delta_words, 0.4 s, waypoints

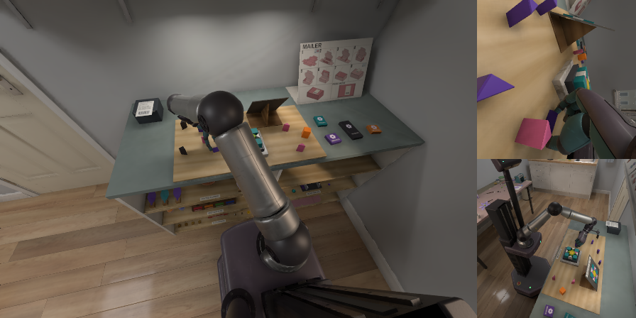R -98 573 479, 16 85 -49, 95 0 31, 26, tips 15 18 125, 15 75 126, 6 44 74, -9 40 66, -21 39 60. Base. Head -12 54. Camera 1418, 0 81 58, 100 0 0

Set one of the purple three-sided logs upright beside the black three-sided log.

R up 10 tipaway 2 tipleft 1 close 15t501508499i501492499m500500495r500500496l501501496 B500500500
